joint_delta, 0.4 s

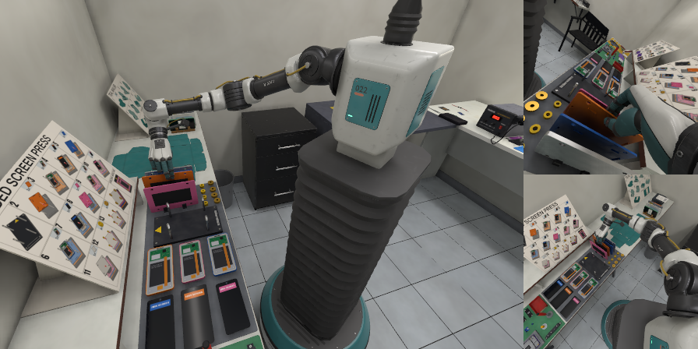R joints 12 62 61 109 -87 -91, 366 -534 141, 10 19 -98, 45 87 21, 0, tips 15 41 123, 21 54 125, 6 54 125, -10 40 60, -21 40 54. Torso joints 445. Base. Camera 660 215 702, -58 -55 -60, -70 71 3

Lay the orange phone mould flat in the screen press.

R428640606650540570501t505533481i498481491m499482490r500501497l500501498 B500500500
